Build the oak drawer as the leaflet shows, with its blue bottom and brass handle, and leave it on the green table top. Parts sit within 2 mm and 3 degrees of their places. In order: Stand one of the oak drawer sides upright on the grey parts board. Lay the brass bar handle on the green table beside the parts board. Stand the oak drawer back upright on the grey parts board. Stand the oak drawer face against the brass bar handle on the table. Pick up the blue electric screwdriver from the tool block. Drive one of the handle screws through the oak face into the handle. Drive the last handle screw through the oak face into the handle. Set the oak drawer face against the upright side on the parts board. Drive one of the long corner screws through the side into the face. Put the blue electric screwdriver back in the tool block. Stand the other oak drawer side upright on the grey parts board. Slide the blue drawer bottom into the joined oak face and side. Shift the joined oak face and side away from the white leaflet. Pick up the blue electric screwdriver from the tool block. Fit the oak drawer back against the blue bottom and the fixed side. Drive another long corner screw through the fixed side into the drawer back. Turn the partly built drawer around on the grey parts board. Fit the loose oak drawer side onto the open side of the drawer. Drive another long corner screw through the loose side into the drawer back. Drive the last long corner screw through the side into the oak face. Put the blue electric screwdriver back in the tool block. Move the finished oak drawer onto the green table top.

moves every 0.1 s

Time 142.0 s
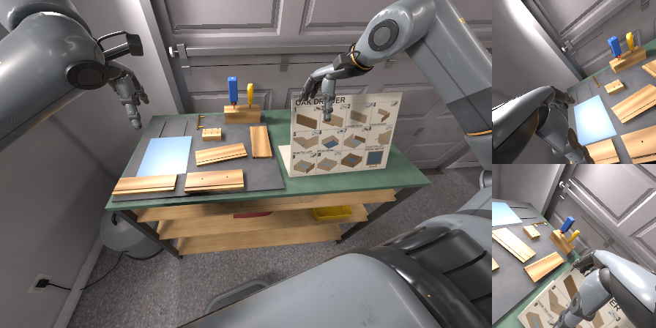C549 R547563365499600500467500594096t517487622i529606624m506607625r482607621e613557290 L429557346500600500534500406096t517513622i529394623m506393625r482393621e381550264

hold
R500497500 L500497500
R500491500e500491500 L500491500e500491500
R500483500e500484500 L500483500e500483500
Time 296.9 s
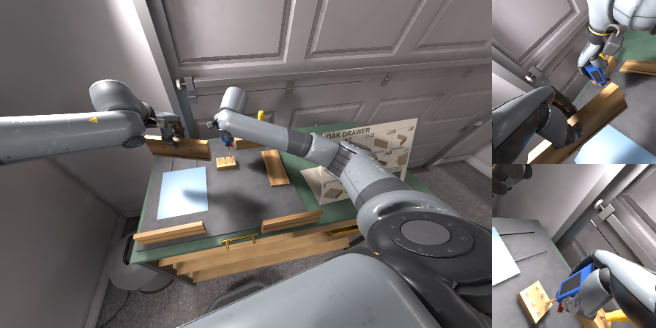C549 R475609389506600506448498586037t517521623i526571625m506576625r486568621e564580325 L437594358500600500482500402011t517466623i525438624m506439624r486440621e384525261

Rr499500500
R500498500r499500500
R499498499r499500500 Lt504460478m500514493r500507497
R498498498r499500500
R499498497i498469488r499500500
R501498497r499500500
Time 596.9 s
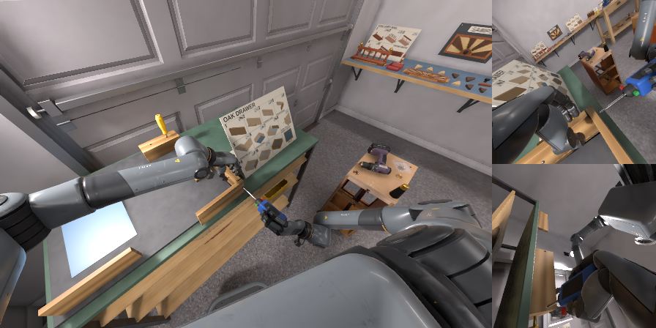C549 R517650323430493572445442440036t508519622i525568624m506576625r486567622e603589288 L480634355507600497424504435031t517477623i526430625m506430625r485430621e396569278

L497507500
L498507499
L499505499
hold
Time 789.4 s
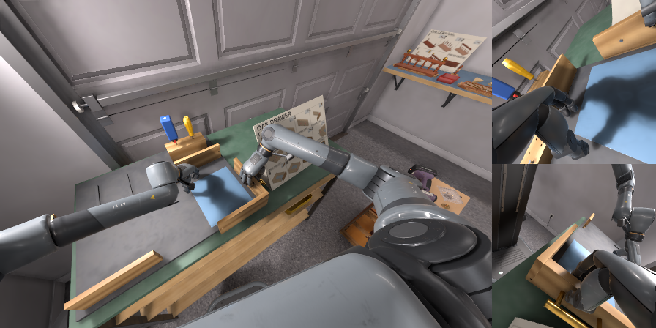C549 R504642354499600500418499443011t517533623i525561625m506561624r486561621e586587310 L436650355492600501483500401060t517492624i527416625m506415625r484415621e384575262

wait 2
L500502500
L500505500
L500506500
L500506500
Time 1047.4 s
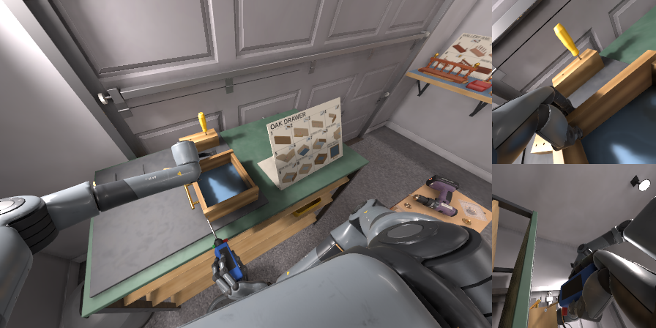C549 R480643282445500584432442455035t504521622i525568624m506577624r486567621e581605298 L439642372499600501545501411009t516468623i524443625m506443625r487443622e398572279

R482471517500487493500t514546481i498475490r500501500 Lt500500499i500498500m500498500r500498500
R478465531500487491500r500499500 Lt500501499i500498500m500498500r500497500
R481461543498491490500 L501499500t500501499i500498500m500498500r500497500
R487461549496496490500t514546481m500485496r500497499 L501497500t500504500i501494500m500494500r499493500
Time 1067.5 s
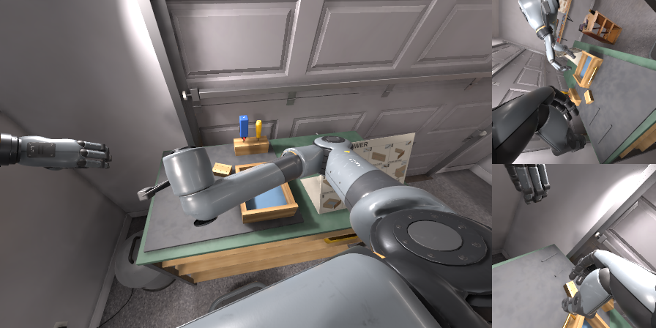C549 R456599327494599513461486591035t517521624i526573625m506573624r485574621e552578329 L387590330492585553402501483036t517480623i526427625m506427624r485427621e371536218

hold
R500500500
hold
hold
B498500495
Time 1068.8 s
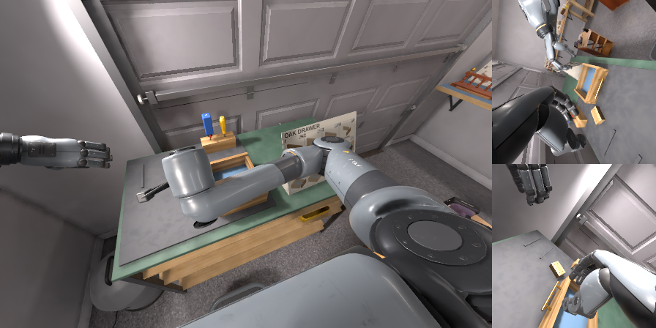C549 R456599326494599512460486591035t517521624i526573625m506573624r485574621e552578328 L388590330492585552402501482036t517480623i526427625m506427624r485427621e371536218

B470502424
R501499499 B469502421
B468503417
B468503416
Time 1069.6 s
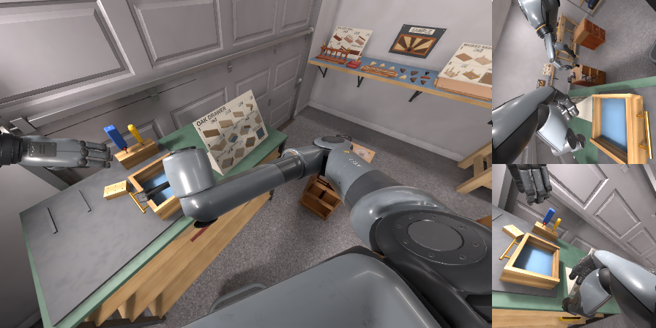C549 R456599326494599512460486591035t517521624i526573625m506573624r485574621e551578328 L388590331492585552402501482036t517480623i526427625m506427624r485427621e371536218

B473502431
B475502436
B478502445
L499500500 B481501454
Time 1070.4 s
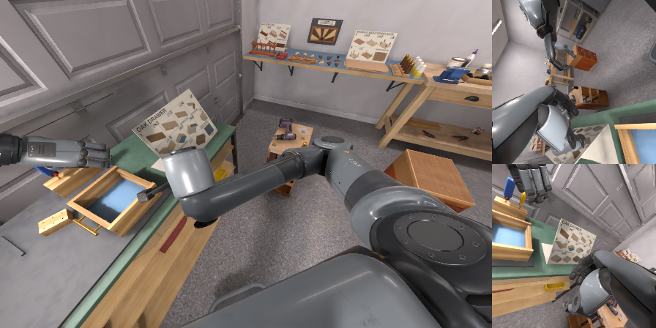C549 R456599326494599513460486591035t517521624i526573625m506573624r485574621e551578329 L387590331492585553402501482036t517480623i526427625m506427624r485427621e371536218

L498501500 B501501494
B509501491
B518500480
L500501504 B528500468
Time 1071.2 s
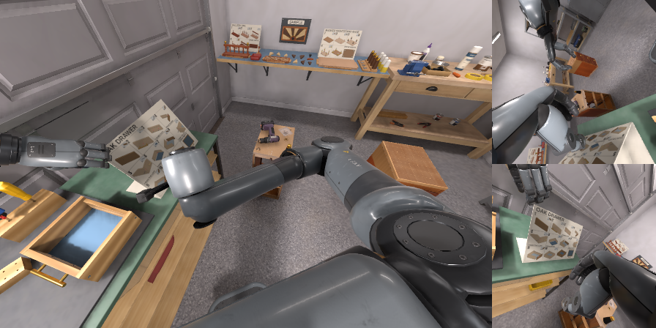C549 R456599326494599513460486591035t517521624i526573625m506573624r485574621e551578329 L387590331492585553402501482036t517480623i526427625m506427624r485427621e371536218

B562496433
L502500501500501501500 B566495431
R502500501 B568495429
B568495429
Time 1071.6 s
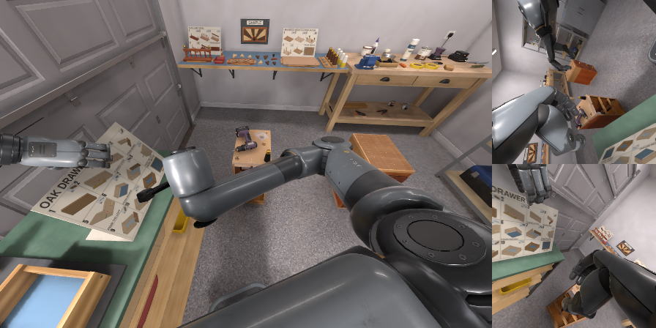C549 R456599327494599513460486591035t517521624i526573625m506573624r485574621e552578329 L388590331492585553401501483036t517480623i526427625m506427624r485427621e372536219

B567495432
B565495435
B561495440
B555496446
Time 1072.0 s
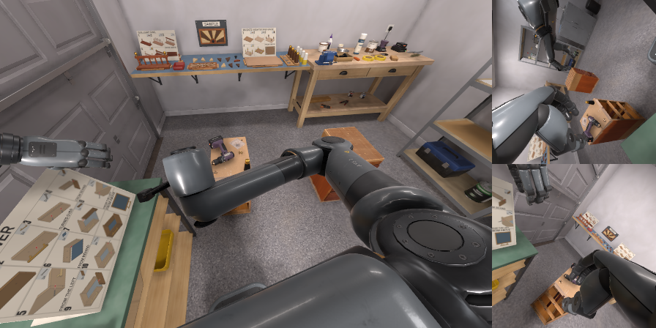C549 R456600326494599512460486591035t517521624i526573625m506573624r485574621e552578328 L388591331492585553401501483036t517480623i526427625m506427624r485427621e372536218

R501499498 L501498498 B548497454
B541497462
B533498470
B523498480
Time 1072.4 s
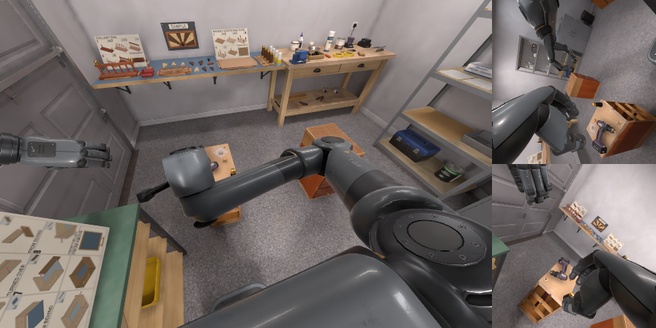C549 R456600326494599512460487591035t517521624i526573625m506573624r485574621e552578327 L388590330492585552401501483036t517480623i526427625m506427624r485427621e371536217

L500499496501499500500 B513499490
R499498496 L499499495 B504499498
B500499504
B500499509
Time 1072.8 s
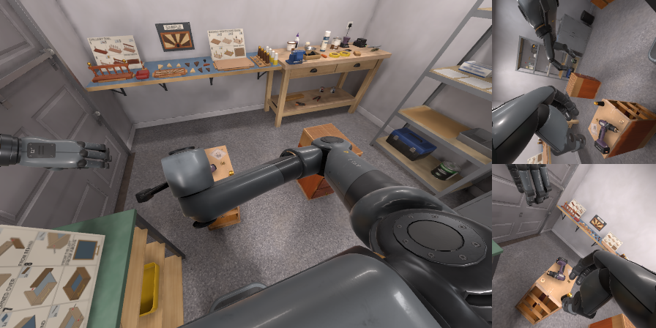C549 R455599326494599512460486591035t517521624i526573625m506573624r485574621e551578328 L387590330491584553402501483036t517480623i526427625m506427624r485427621e371536217

B501499515
B502499523
B503499530
L499500499 B503499537
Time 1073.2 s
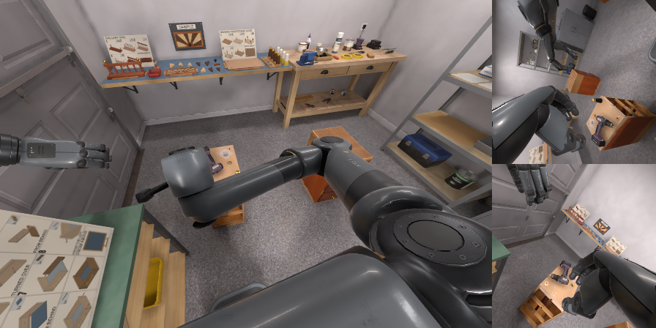C549 R455599326494599512460486591035t517521624i526573625m506573624r485574621e551578328 L387590330491584553402501482036t517480623i526427625m506427624r485427621e371536217

B503499543
L499499497 B504499549
B505499554
B505499560
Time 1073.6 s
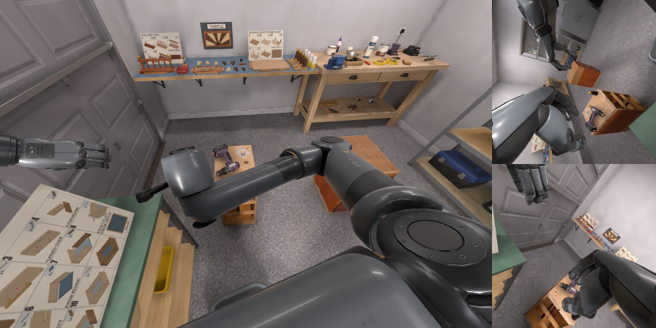C549 R455599326494599513460486591035t517521624i526573625m506573624r485574621e549578330 L387590330491584553402501482036t517480623i526427625m506427624r485427621e371536215

R499501501 B505499565
R499500499 B506499569
L499499498 B507499573
B507499579
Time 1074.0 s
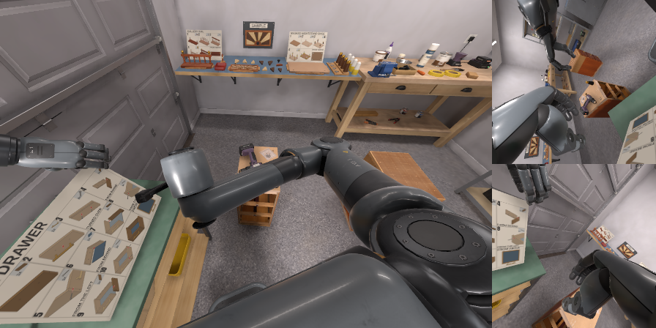C549 R455599326494599512460486591035t517521624i526573625m506573624r485574621e551579329 L387590330491584553402501482036t517480623i526427625m506427624r485427621e371536217

R500500500 B507499582
B507499585
L500500499 B507499587
R500500499500499500500 B508499589
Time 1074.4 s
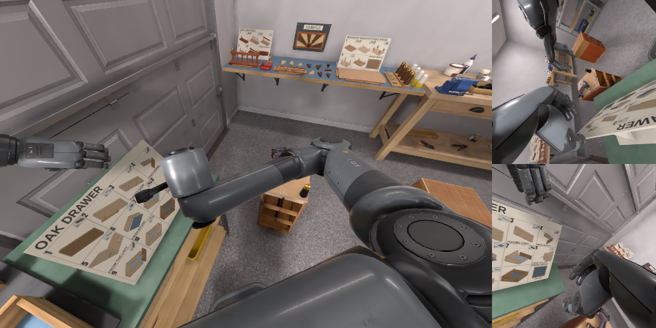C549 R455599326494599512460486591035t517521624i526573625m506573624r485574621e551578328 L387590330491584553402501482036t517480623i526427625m506427624r485427621e371536217

B508499590
B508499592
B508499593
B509499592
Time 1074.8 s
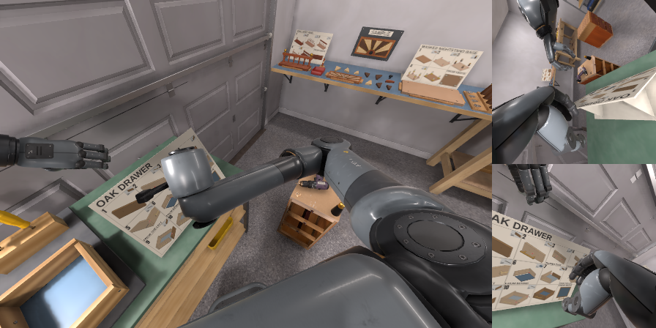C549 R455600326494599512459486590035t517521624i526573625m506573624r485574621e547578330 L387590330491584553402501482036t517480623i526427625m506427624r485427621e372536213

B509499591
B508499590
B508499589
R500499499 B508499586
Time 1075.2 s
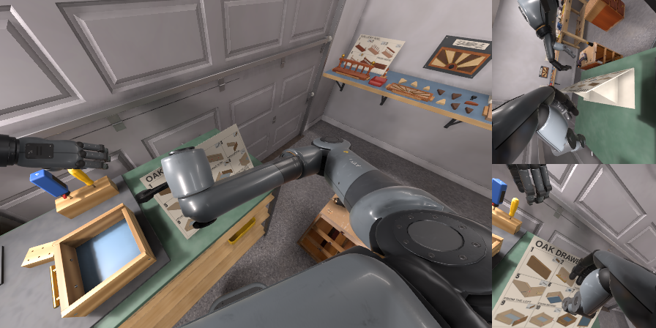C549 R455600326494599512459486590035t517521624i526573625m506573624r485574621e548578330 L387590330491584553402501482036t517480623i526427625m506427624r485427621e372536213

B508499582
B508499579
R501500500 B508499574
B508499571
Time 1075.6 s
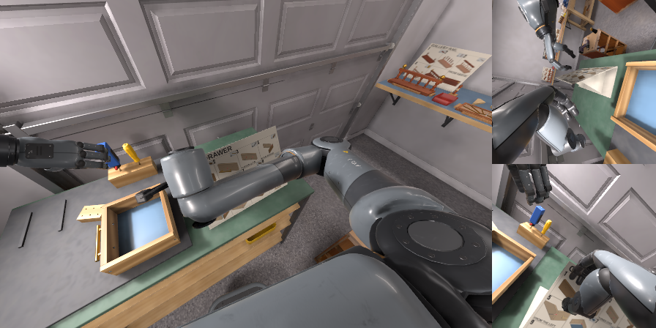C549 R455599326494599512459486590035t517521624i526573625m506573624r485574621e551578329 L387590330491584553402501483036t517480623i526427625m506427624r485427621e372536217

B507498566
L501500500 B506498561
B506498556
L501499500 B505498550
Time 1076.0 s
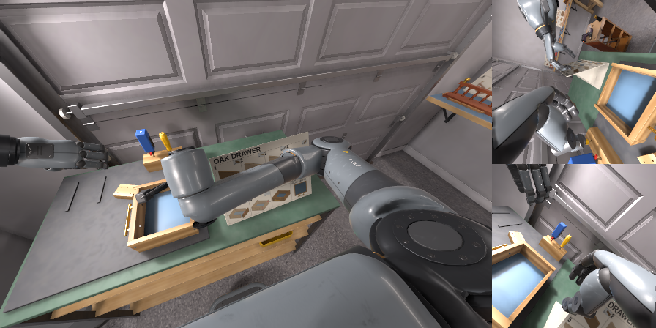C549 R455599326494599512459486590035t517521624i526573625m506573624r485574621e549578330 L387590330491584553402501483036t517480623i526427625m506427624r485427621e372536215

R501500501 B504498544
B504498537
L501500500 B504498530
R502500500 L502500501 B503498524
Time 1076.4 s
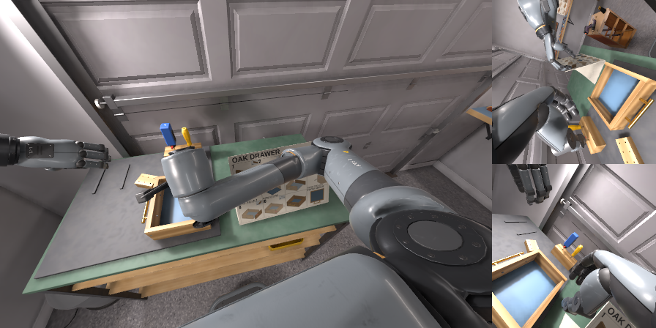C549 R455599326494599512459486590035t517521624i526573625m506573624r485574621e551578329 L387590330491584553402501483036t517480623i526427625m506427624r485427621e372536217

B502498517
R501499500500501500500 L501499501 B501498510
R501499500
hold
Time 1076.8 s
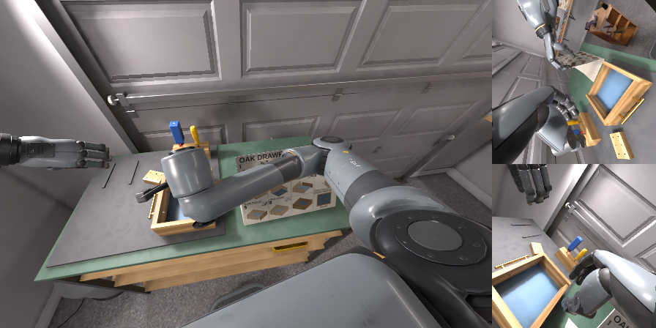C549 R455599326494599512460486591035t517521624i526573625m506573624r485574621e551579329 L387590330491584553402501483036t517480623i526427625m506427624r485427621e371536218

hold
hold
hold
hold
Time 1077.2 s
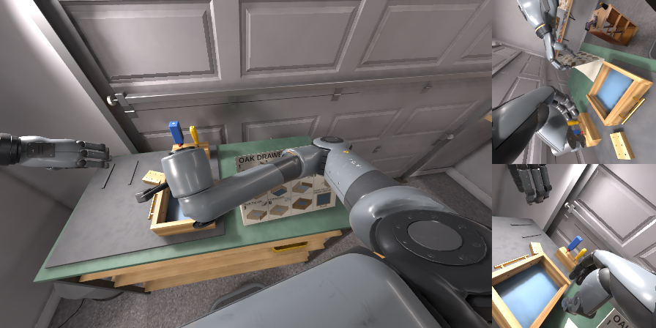C549 R455599326494599512460486591035t517521624i526573625m506573624r485574621e551579328 L387590330491584553402501482036t517480623i526427625m506427624r485427621e371536217

hold
R496505498499501500500i500499500m500499500r500499500 B500500500
R491512495499503500500
R484521491498505499500r500499500
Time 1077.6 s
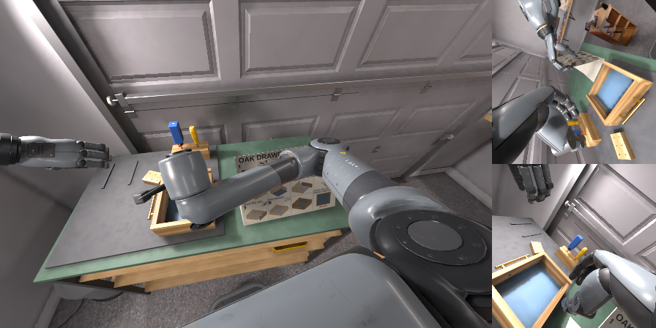C549 R454602325495599511462487592035t517521624i526572625m506572624r485573621e548580328 L387590330491584553402501482036t517480623i526427625m506427624r485427621e371536218

R478528488497506499500
R473535485496508499500
R470540483496509499500e463516487
R469542483496509499500e463514485
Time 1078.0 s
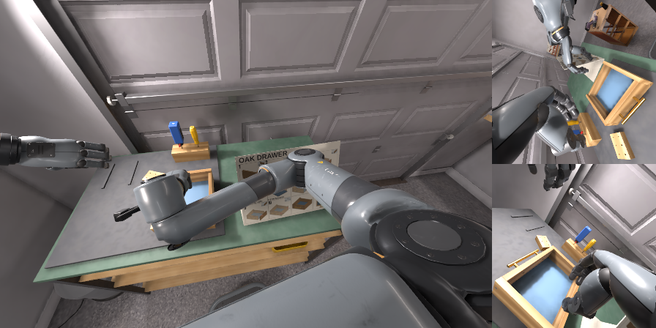C549 R443616319498600506473494596034t517521624i526572625m506572624r485573621e535586324 L387590330491584553402501482036t517480623i526427625m506427624r485427621e371536217

R471540484496509499500e467514483
R475539485496507499500e472514482
R479536487498505500500e478512484
R485530490499503501500e486509488
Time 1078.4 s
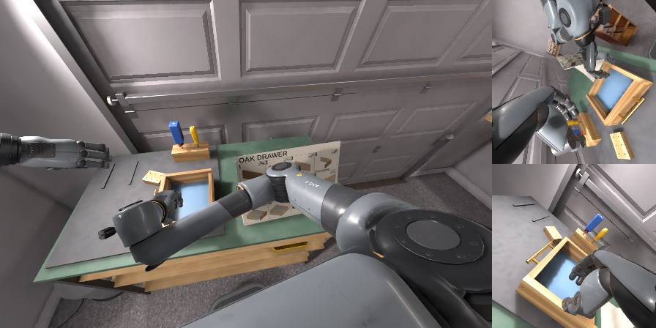C549 R433632313500600501482499598034t517521624i526572625m506572624r485573621e522592317 L387590330491584553402501482036t517480623i526427625m506427624r485427621e371536217

R490524493
R494517495
R497511497
hold
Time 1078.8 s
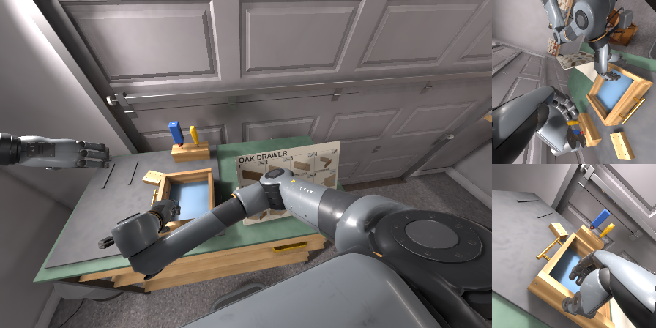C549 R428641310500600500484499599034t517521624i526572625m506572624r485573621e519594314 L387590330491584553402501482036t517480623i526427625m506427624r485427621e371536217

hold
R500500500
hold
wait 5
R501502500t500502500i500498500m500498500r500498500
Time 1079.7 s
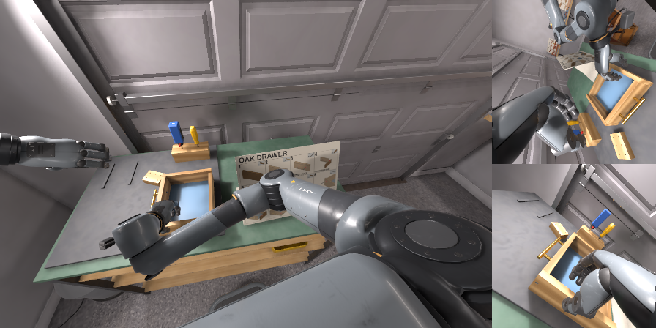C549 R428642310499600500484499599034t517521624i526572625m506572624r485573621e519594314 L387590330491584553402501482036t517480623i526427625m506427624r485427621e371536217

R501506501t500506499i500497500m500499500
R501512501t500502500i500498500m500499500r500498500
R500516500
R500518500
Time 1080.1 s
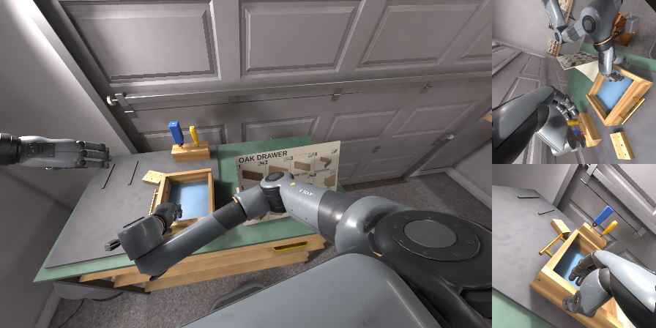C549 R428647310500600500484500599030t517524624i526570625m506571624r485570621e520596313 L387590330491584553402501482036t517480623i526427625m506427624r485427621e371536217

R501519500
R501516501
R500511500
R500505500
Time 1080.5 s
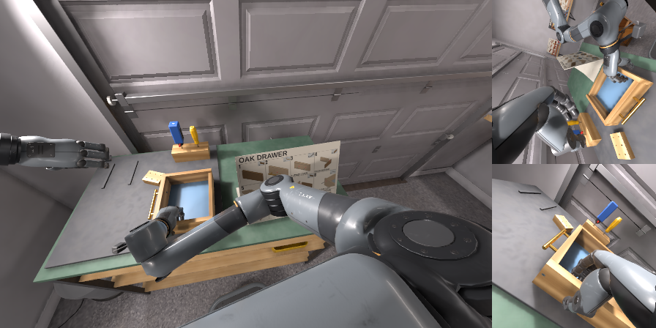C549 R428653310500600500484500599030t517523624i526570625m506571624r485570621e520598311 L387590330491584553402501482036t517480623i526427625m506427624r485427621e371536217

hold
hold
Rt500505500i500495500m500496500r500495500
hold
Rt500505500i500495500m500496500r500495500
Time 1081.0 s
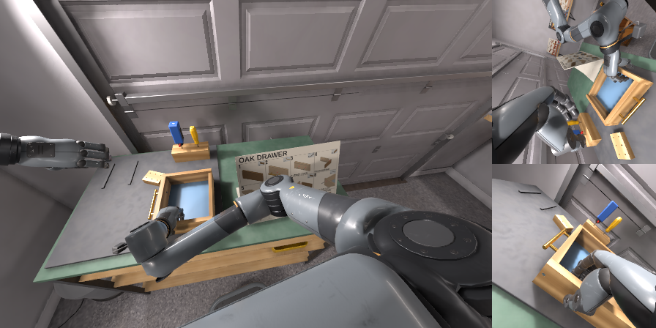C549 R428653310500600500484500599022t517527624i525566625m506567624r486566621e520598311 L387590330491584553402501482036t517480623i526427625m506427624r485427621e371536217

Rt500505500i500495500m500496500r500495500
Rt500505500i500495500m500496500r500495500
Rt500505500i499495500m500496500r500495500
Rt500505500i500500499m500495500r500499500
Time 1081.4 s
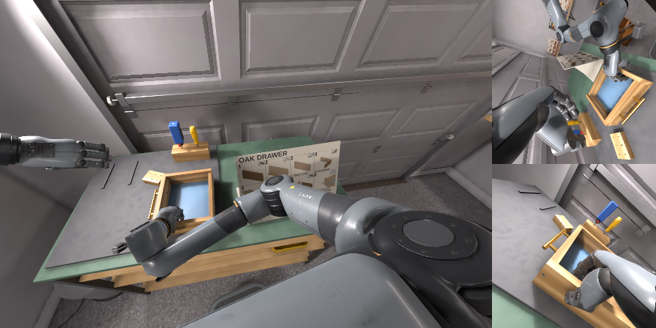C549 R428653311500600500484499599013t517533624i525562625m506563624r486562622e520598311 L387590330491584553402501482036t517480623i526427625m506427624r485427621e371536217

Rt500505499m500495500
Rt500502499i500498499m500501500r500498499
Rt502518494i499487497m500496498r500496499
Rt504534483i498477492m500490495r501494498
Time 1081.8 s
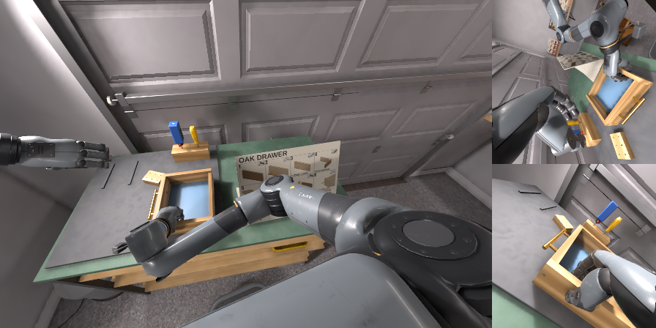C549 R428653311500600500484499599010t517535623i525561625m506562624r486562621e520598311 L387590330491584553402501482036t517480623i526427625m506427624r485427621e371536217

Rt507545473i498472487m500485493r501492497
Rr501492497
Ri498472486
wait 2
R502500499500498499500
R504500498500496499500e505496506
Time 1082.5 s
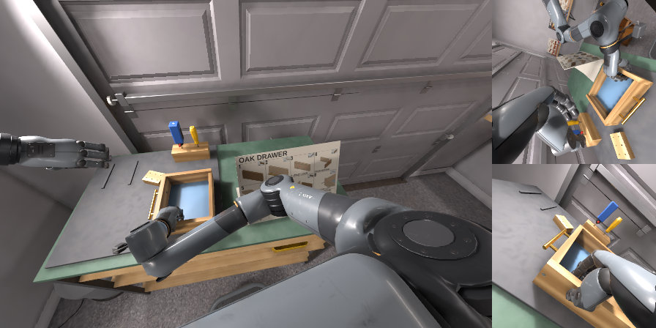C549 R429653310500600501483499599008t517536623i525561625m506561624r486561621e520598311 L387590330491584553402501482036t517480623i526427625m506427624r485427621e371536217

R507500497499492500500
R510499496499488500500
R512499495500485499500
R513499495500483499500
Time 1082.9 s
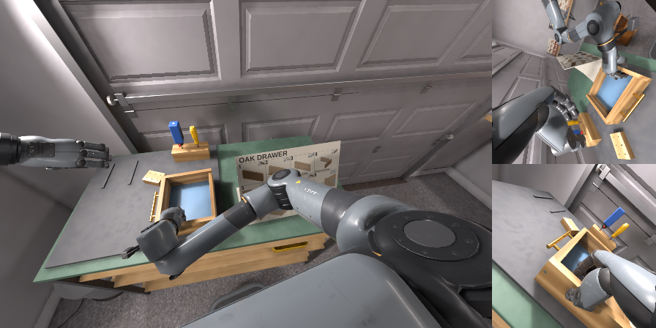C549 R432653309500600500468499595008t518536623i525561625m506560624r486558620e526596315 L387590330491584553402501483036t517480623i526427625m506427624r485427621e371536217

R514500496500482500500
R515500497499481500500i497470485r500496499
R515499498499481499500e524486514
R516500499500482499500e523484514
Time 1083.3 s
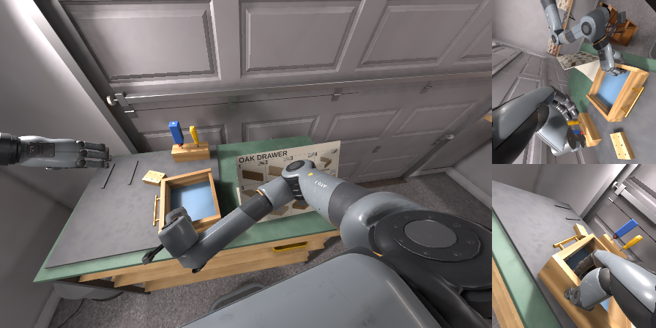C549 R438653308500600500444500583008t521536623i525563625m506558624r487555619e536592321 L387590330491584553402501482036t517480623i526427625m506427624r485427621e371536217

R516500500500482500500t502542474i497468485m500490495r500497499
R517500501499481500500 L501501500
R516500503499481499500 L502507498
R515500504499481499500 L504517496500501500500
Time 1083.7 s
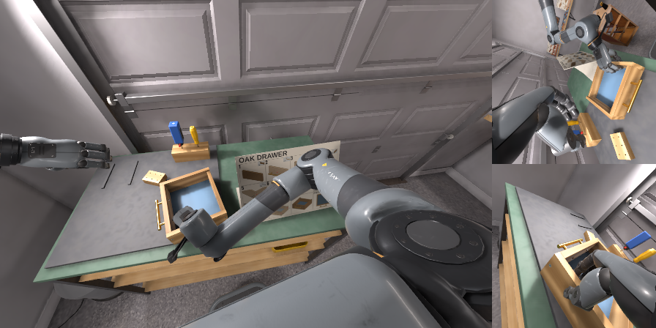C549 R445653308499600501425499566007t522537623i525564626m506557623r487552618e547586325 L388591330491584553402501482036t517480623i526427625m506427624r485427621e371536217

R514500505499481499500 L507532493500502500500
R513500506499481499500t499542475i497466484m500492496r500499500e519479508 L510545491500502500500
R512500507499481500500e516477508 L512555489500503500500
R511501508499481500500 L514560488500503500500
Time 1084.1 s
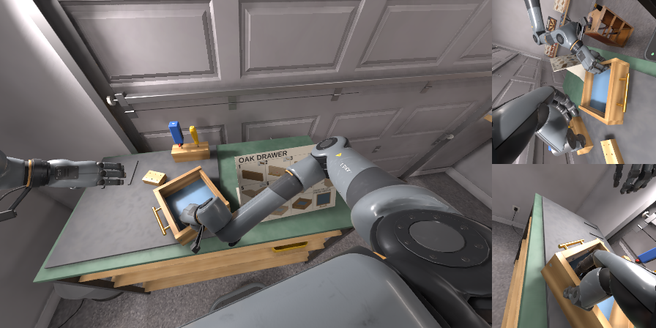C549 R450653310499600500412499547007t523536623i525564626m506557623r487551618e555578328 L391606327493584553401501485036t517480623i526427625m506427624r485427621e370540218

R510501508500481499500 L515562488500503500500
R510501509500481499500t498542474i497467483r500499500 L515559488500503500500
R508501511499481499500 L513550490500502500500e498519509
R508501512499481499500 L511540493500502500500e499516508
